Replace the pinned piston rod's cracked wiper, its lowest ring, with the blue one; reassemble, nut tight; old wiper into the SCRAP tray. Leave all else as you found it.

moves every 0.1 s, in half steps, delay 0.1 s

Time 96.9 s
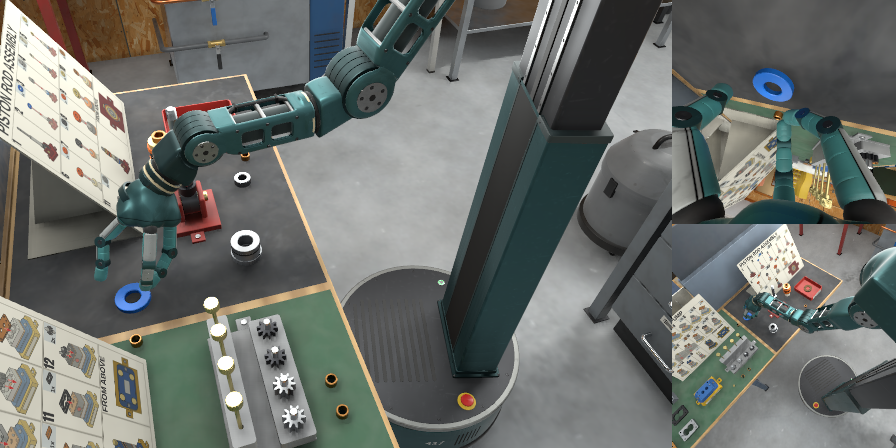C547 R433676386491582443598499482043t500427652i507504652m493504652e515620444

R503534497
R500532500
R500522500
R500512500
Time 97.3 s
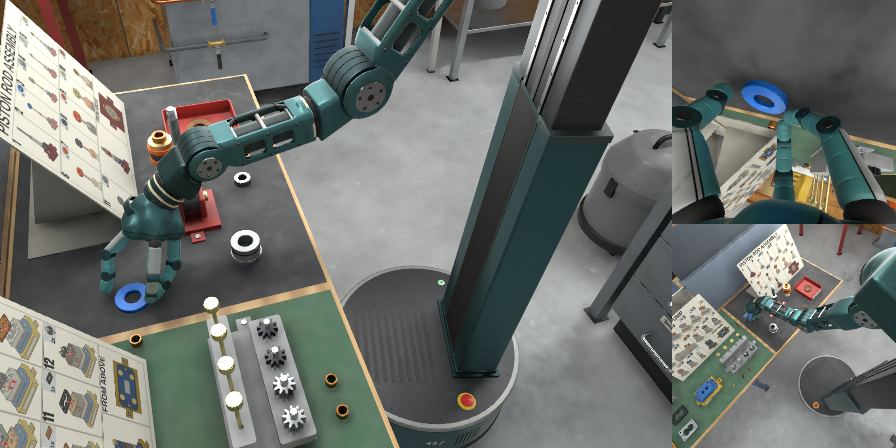C547 R433683385491582443598499482043t500427652i507504652m493504652e514619443

hold
hold
Rt500505501
hold
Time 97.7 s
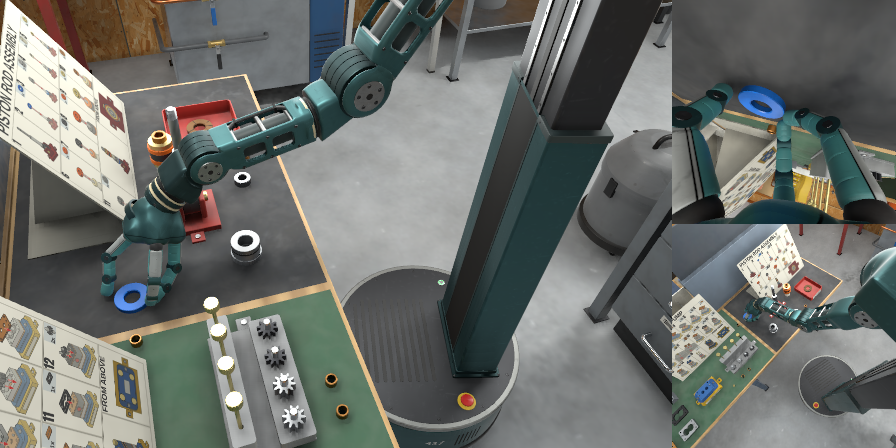C547 R433684385490582443598499482042t500427652i507504651m493504652e513619442

Rt500505501
Rt500505501
Rt500505501
Rt500505501
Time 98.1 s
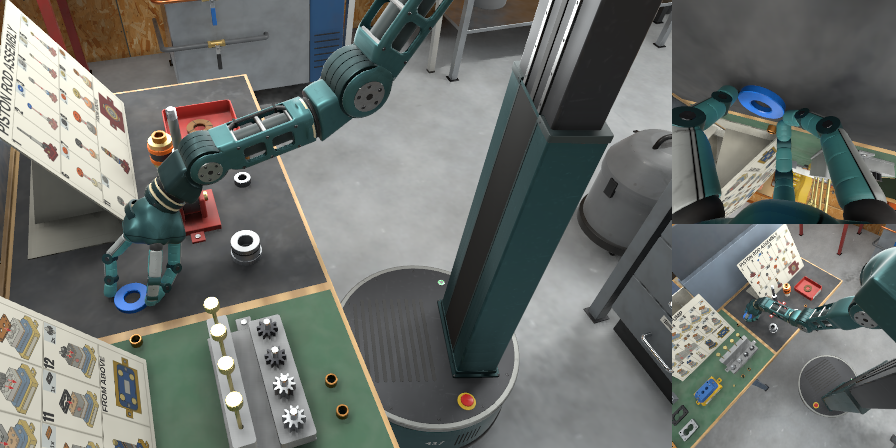C547 R433684385491582443598499482038t500433653i507504651m493504652e513619442

Rt500505501
hold
Ri499500500
Rt500503500
